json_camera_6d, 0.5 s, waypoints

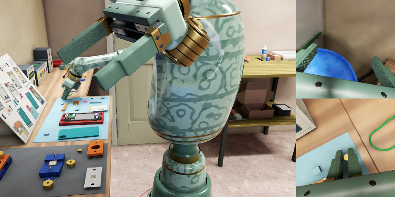R -447 -10 1403, -50 77 39, 15 -36 92, 11. L -77 -42 320, -72 64 -27, -57 -33 75, 110. Base. Camera 531, 1 -93 -37
{"right": {"position": [-0.447, -0.010, 1.403], "rotation": [-0.852, -0.519, -0.067, 0.148, -0.362, 0.920], "gripper": 0.011}, "left": {"position": [-0.077, -0.042, 0.320], "rotation": [-0.389, -0.697, -0.603, -0.571, -0.332, 0.751], "gripper": 0.110}, "base": [0.000, 0.000, 0.000]}

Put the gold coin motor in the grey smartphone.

{"right": {"position": [-0.444, -0.017, 1.393], "rotation": [-0.853, -0.517, -0.070, 0.144, -0.362, 0.921], "gripper": 0.008}, "left": {"position": [-0.077, -0.042, 0.320], "rotation": [-0.388, -0.697, -0.603, -0.571, -0.332, 0.751], "gripper": 0.110}, "base": [0.000, 0.000, 0.000]}
